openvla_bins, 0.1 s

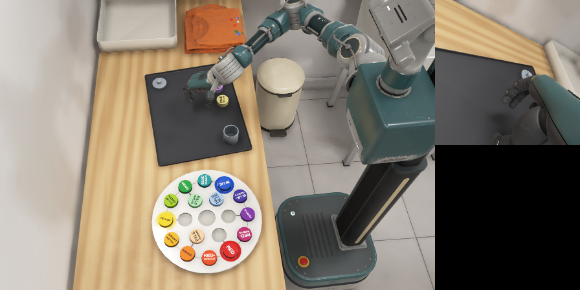R -64 -155 1460, 0 54 84, -91 -35 23, 49, tips 15 15 124, 24 78 125, 6 79 126, -10 40 66, -21 39 59. Base. Camera 1232, -1 -54 -84

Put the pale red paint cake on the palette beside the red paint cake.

128 114 140 129 132 134 129 128 128 128 128 128 128 128 128 128 128 128 128 128 128 128 128 128 128
